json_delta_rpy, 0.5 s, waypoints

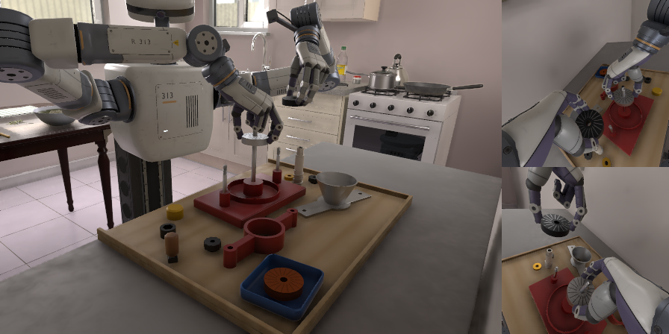R 467 -31 1010, -15 21 -97, 82 57 0, 51, tips 15 13 124, 24 79 125, 6 80 125, -10 43 56, -22 42 51. L 462 111 1082, -11 -23 -97, -90 43 0, 51, tips 15 -14 124, 24 -80 126, 6 -80 125, -10 -43 56, -22 -42 51. Base. Camera 1004 -589 1210, -66 67 -34, 70 71 3

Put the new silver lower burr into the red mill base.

{"right": {"position": {"x": -0.6, "y": 0.1, "z": -78.5}, "rotation": {"roll": 0.0, "pitch": -0.1, "yaw": -0.1}, "grip": 0.39, "thumb": {"thumb_x": 2.2, "thumb_y": 24.2, "thumb_z": -4.1}, "index": {"index_x": -1.1, "index_y": -12.2, "index_z": -1.4}, "middle": {"middle_x": 0.4, "middle_y": -11.2, "middle_z": -2.2}, "ring": {"ring_x": -0.2, "ring_y": 0.2, "ring_z": -0.2}, "little": {"little_x": 0.8, "little_y": -0.8, "little_z": 0.8}}, "left": {"position": {"x": -0.8, "y": 0.0, "z": 1.4}, "grip": 0.38, "thumb": {"thumb_x": 2.0, "thumb_y": -26.6, "thumb_z": -5.0}, "index": {"index_x": -1.0, "index_y": 13.0, "index_z": -2.1}, "middle": {"middle_x": 0.0, "middle_y": 13.0, "middle_z": -3.0}, "ring": {"ring_x": -0.1, "ring_y": -0.1, "ring_z": -0.1}, "little": {"little_x": 0.3, "little_y": 0.0, "little_z": -0.1}}, "base": {"forward": 0.0, "left": 0.1, "turn_left": 0.0}}
